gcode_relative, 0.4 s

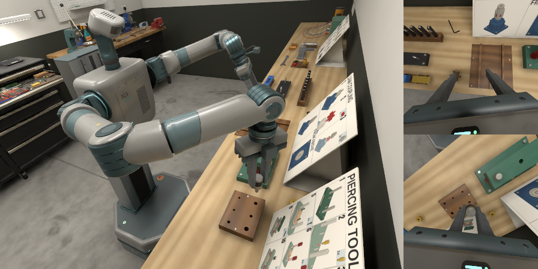R 727 -192 121, 0 0 -100, 67 74 0, 29. L 584 336 129, 43 8 -90, 19 -98 0, 91. Base. Camera 815 -636 629, -41 70 -59, 89 44 -10

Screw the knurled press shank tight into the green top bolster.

T1 G91 G1 X-8.3 Y43.9 Z31.6 A0.0 B0.1 C15.7 S0.0
